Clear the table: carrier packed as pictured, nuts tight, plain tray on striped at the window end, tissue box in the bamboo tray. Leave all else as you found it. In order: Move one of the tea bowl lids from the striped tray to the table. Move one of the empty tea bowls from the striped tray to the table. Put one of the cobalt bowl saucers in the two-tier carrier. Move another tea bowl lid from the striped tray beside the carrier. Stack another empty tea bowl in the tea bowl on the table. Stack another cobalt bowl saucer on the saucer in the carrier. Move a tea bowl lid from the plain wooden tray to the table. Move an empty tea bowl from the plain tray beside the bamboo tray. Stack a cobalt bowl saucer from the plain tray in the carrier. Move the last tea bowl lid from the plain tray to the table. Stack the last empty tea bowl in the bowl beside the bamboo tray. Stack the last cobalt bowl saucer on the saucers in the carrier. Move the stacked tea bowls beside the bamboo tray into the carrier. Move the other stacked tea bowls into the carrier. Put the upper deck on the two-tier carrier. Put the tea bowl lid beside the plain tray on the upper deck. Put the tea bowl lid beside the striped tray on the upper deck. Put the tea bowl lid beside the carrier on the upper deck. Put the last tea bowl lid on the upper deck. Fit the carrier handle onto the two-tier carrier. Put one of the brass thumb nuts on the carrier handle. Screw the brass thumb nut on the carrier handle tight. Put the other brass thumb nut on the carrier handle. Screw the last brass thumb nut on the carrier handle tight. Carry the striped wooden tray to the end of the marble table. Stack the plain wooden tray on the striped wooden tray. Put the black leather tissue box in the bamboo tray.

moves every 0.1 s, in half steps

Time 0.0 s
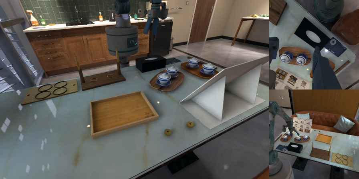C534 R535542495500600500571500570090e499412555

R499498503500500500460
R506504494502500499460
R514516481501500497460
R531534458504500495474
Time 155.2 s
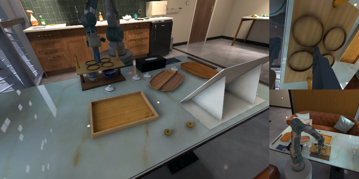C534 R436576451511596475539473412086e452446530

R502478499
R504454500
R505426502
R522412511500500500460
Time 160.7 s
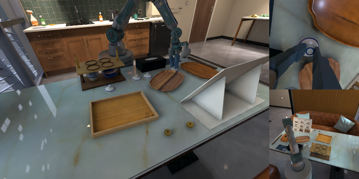C534 R580603476510598483548480415024e515469515

hold
hold
R498484501
R497466499
R493440495
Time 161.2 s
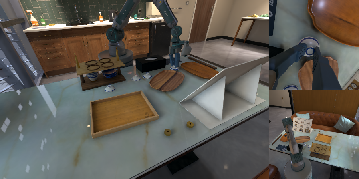C534 R580599476510598483548480415024e514468516

R487418489
R478396480
R468386472
R461384467
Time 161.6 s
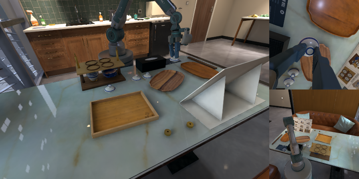C534 R575577472511598483548480415024e501459519

R458390466
R448402465498500501500
R439414465
R424432466
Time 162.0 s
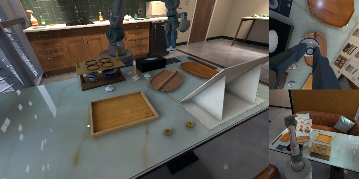C534 R563557464511598482549479415024e487452523

R413450466
R400468464
R388482463
R380492466
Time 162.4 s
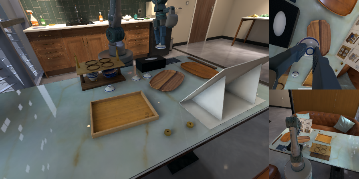C534 R541551457511598483549479415024e473448527

R378498465
R378500465
R378500465
R376500466
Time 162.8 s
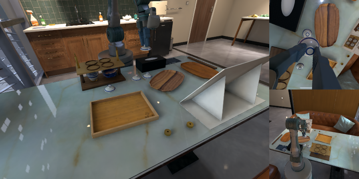C534 R515551449512598483549479415024e463446532

R375500464
R375502464
R378500465
R376500466
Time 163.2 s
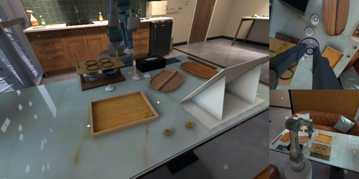C534 R489551442512598483549479415024e459446535

R376500466
R376502470
R377506476
R381510491
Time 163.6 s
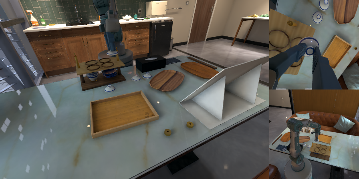C534 R462552436512598482549479415024e456446532

R384516505
R386524524
R389530539
R393532550
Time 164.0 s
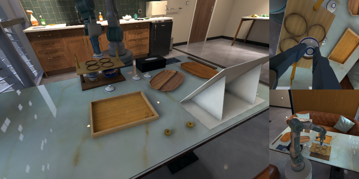C534 R438558442512598482549479415024e453446532

R399532553
R422526545
R448518531
R475510516
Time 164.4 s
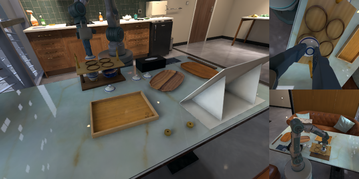C534 R424563450511598482548479415024e451446532

hold
hold
hold
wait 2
R502498504
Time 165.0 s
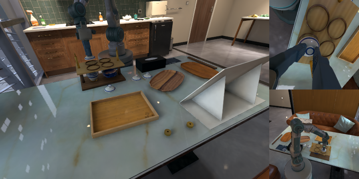C534 R423563450510598482549480415024e451446532

hold
hold
hold
R501512502
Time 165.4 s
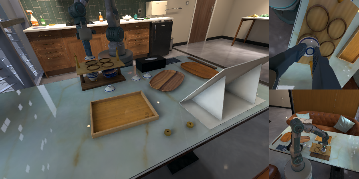C534 R424563450510598482549480415024e451446532

R501528502
R501534502
R501530502497498499500
R501520502
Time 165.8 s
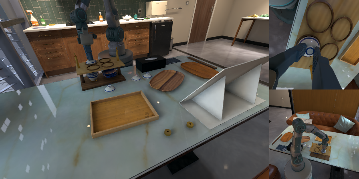C534 R424571450511598482549479416024e449447528

R499512503500500500514
hold
hold
hold
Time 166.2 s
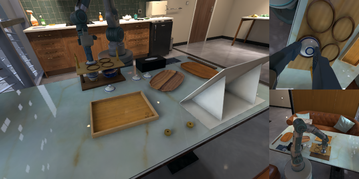C534 R424572450511598482549479415038e448447526

hold
hold
R501482502
R505464502500500500507
R521444513498498501500
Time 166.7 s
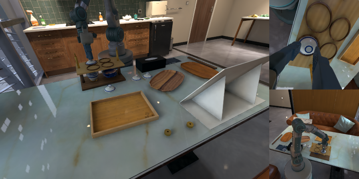C534 R425567450511598482549479415044e449447529

R540428526498496501500
R558418543500492500500
R575420552501490497500
R586430556501486497500
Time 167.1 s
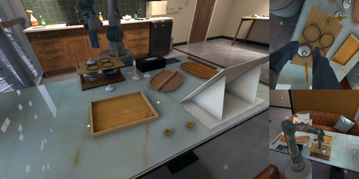C534 R438551459511598482554479419045e458445548

R594442553502480499500
R602462549502472499500
R609482545501466497500
R613502536501460497500
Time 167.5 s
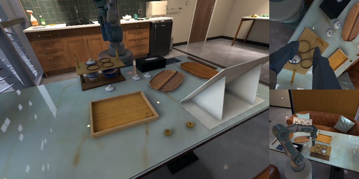C534 R461544468514598485570479432045e459448565

R615518526501456497500
R610538512503454496500
R604556497503456496500
R599570484501456497500
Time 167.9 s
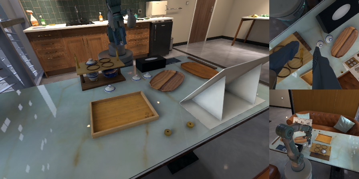C534 R483553469517598491589480458045e453447559

R596578479500456496500
R594582476500456496500
R593584474501456497500
R590584473501456497500
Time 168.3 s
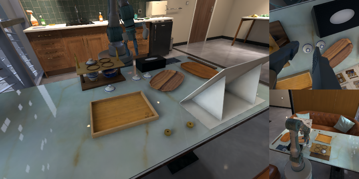C534 R504571463519598498597480489045e460446534

R590584473500456496500
R589582476498456496500
R585576476499458498500
R565560482499468498500
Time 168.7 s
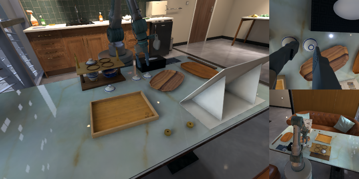C534 R522588458519598505596480519045e475452511

R543540490498480496500
R520518496498490496500
hold
hold
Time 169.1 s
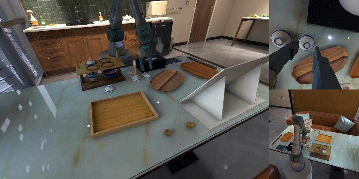C534 R526592456520598506594479525045e480456505

hold
R497516499
R496534497
R496544497
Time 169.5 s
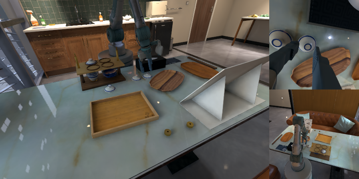C534 R526597456520598506594479525045e482457502

R495540498
R496528500
R496516502
R498506501
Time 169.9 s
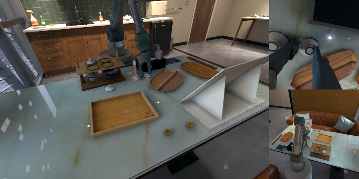C534 R525603456520598506594479525045e484460497

hold
hold
R499498503500500500460
R499498503500500500460
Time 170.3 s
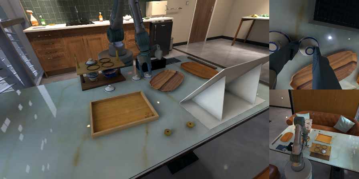C534 R525603455520598506594479525039e484461497

R499498503500500500460
R498498501500500500471
hold
hold
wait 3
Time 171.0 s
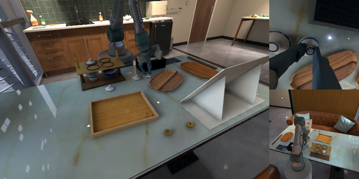C534 R525603455520598506594479525024e484461497

R499484503
R498468501
R493446492
R487430477
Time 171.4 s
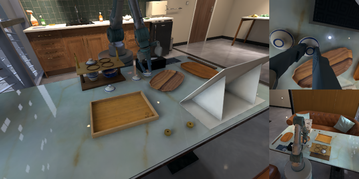C534 R524595454520598505594479525024e481458501

R473416455
R461412442
R446414443
R433418457
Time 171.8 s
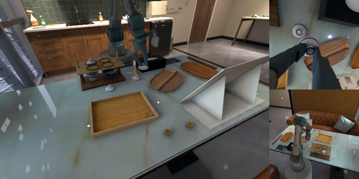C534 R514577443521598506594479525024e473454506

R415424478
R402434497
R391448505
R388462507
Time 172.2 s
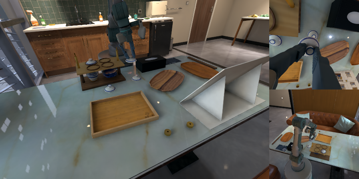C534 R493564442521598505594478525024e463449515

R382476506
R378488506
R378492506
R384494505
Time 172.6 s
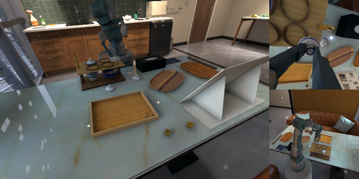C534 R467561443521598505594478525024e456448520

R410496506
R441496505
R472498504
hold
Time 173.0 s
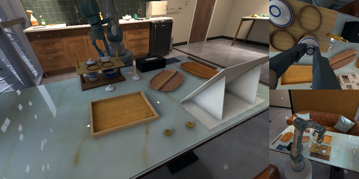C534 R456561443520598506594479525024e453448520

hold
hold
R501512502
R501528502
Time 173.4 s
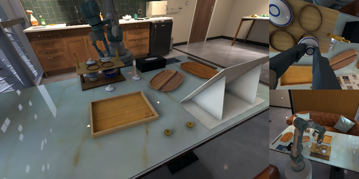C534 R456563443520598506594479525024e453448519

R501542502499500498500
R501544502
R499532503
R499516503500500500514
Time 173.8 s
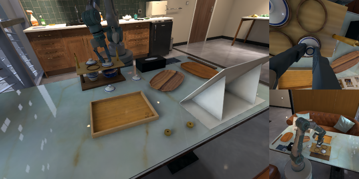C534 R456571443521598506594478525024e452450514

R500504504
hold
hold
hold
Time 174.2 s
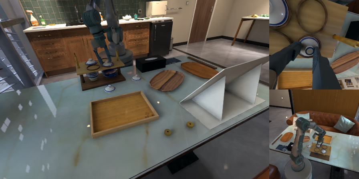C534 R456572443521598506594478525038e452450513

hold
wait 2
R501482502
R504464498500500500507
R509452475504492503500
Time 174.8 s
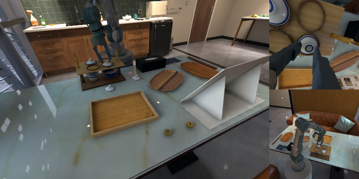C534 R457567442521598506594478526038e453449515

R513450445512484505500
R514468422517478506500
R513496415518474508500
R511544432516478507500
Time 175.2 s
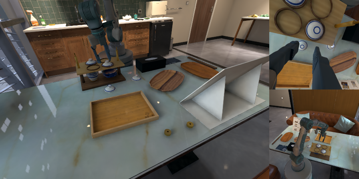C534 R459563425513597521590480539045e454455499

R507586455510486506500
R504610470506490503500
R504614477504492503500
R503592485503494501500
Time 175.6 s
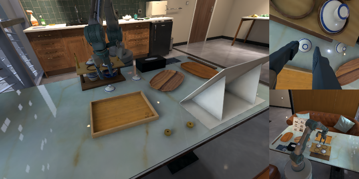C534 R460586419509596528587479544045e455467480

R501560490501496502500
R501528497
hold
R499498503
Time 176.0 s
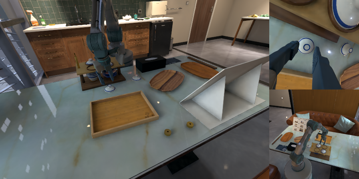C534 R460592418508596528587480545045e456471475

hold
R499502503
R499516503
R498532501500498500500
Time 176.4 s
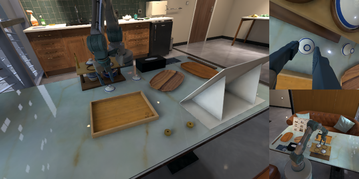C534 R460595418508596528587480545045e456472474

R496540500
R496538500
R496528502
R498516501
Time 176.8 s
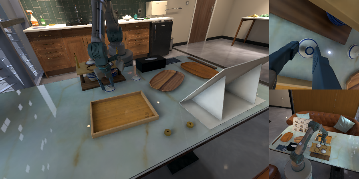C534 R459602417508596528587479546045e455476470

hold
R498500501
hold
R499498503500500500460
R501498502500500500460
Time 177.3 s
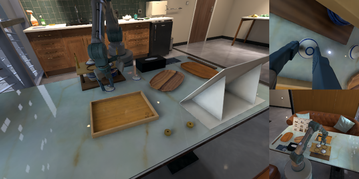C534 R459603417508596528587480546045e455477469

R501498502498500501460
R499496503498500501467
hold
hold
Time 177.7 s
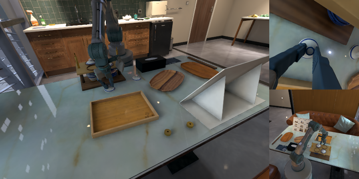C534 R459603417507596528587480546024e455476470

R501498502
hold
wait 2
R499482503
R499462503
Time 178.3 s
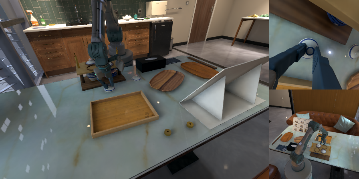C534 R459601417507596528587480546024e455476470

R499434503
R501408502
R501386502
R500374504502500499500
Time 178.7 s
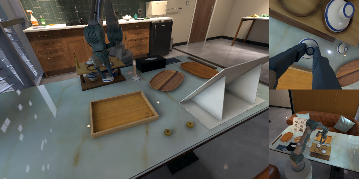C534 R459581417508596527587480546024e456468479

R498374508
R494382515
R491402530
R488424548
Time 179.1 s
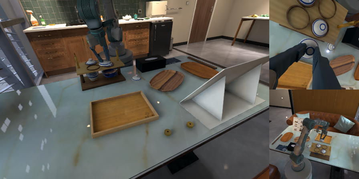C534 R458558422508596527587480545024e455460490

R482450567
R476474584
R471500601
R468518616
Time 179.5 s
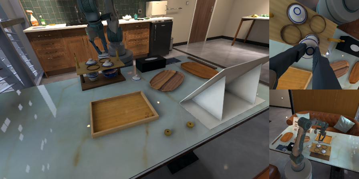C534 R453555441508596527587480545024e454452506

R467526621
R467526619
R475522591
R484514562
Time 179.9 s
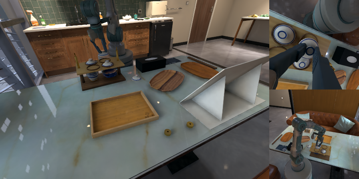C534 R447560462508596527587480545024e453447523

R491506530
hold
hold
hold
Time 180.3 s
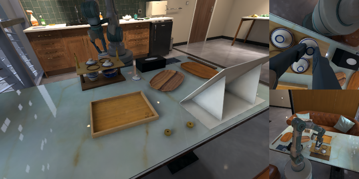C534 R446561464508596528587480545024e453447525

R501512502
R501530502
R501542502
R501544502
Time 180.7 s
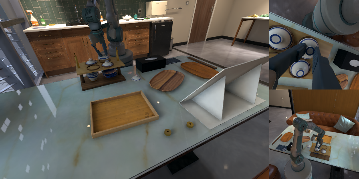C534 R446568464508596528587479545024e453448521

R501532502
R501518502500500500514
hold
hold
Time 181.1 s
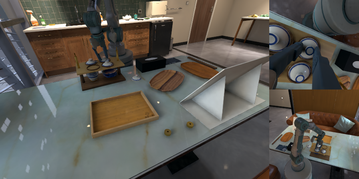C534 R447572464508596529587479545038e452449517

R499498503
hold
hold
hold
R502482504
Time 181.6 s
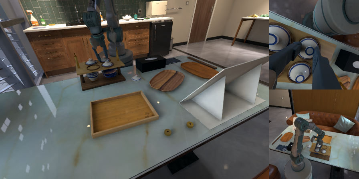C534 R447572464508596528587479545038e452449517

R505464504
R511438503
R519418501500498500507
R530404497500494500500
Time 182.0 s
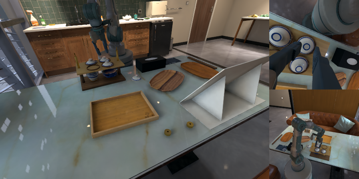C534 R449560464508596528587480546041e454447525

R544404494500492500500
R564424487502490499500
R584450483502488499500
R603476480502488499500
